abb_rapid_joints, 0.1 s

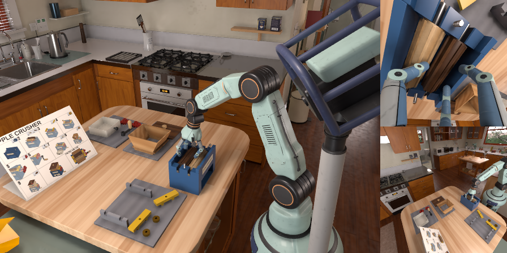R joints 37 16 108 11 42 -29, 404 -281 1061, 18 -4 -98, 95 -26 19, 65, tips 0 -42 148, 30 26 150, -31 26 150. Torso joints 307. Base. Camera 194 823 1845, 15 -85 -50, -99 -17 -1
MoveAbsJ [37.1,16.0,108.0,11.3,42.3,-29.4], vmax, fine, tool0;
g_MoveTo 65.5;
Set_thumb [0.0,-41.6,148.2];
Set_index [30.1,26.3,150.2];
Set_middle [-30.9,26.5,150.3];
Set_torso [306.6];
Set_base [0.0,0.0,0.0];

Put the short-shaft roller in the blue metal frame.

MoveAbsJ [37.3,15.2,108.0,11.5,43.0,-29.6], vmax, fine, tool0;
g_MoveTo 82.1;
Set_thumb [0.0,-58.6,149.3];
Set_index [28.1,33.5,149.8];
Set_middle [-28.3,34.9,149.7];
